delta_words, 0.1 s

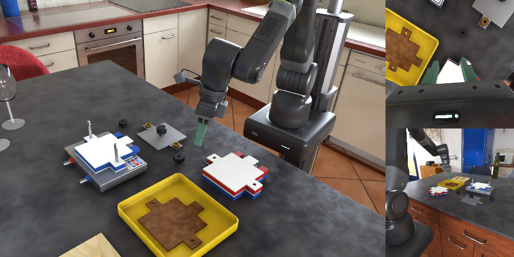R 37 490 746, -17 98 4, 21 0 98, 46. Base. Camera 628, 2 53 85, 100 -4 0

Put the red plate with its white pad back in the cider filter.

R right 48 down 1 near 23 tipnear 1 cw 13 tipright 3 B500500500
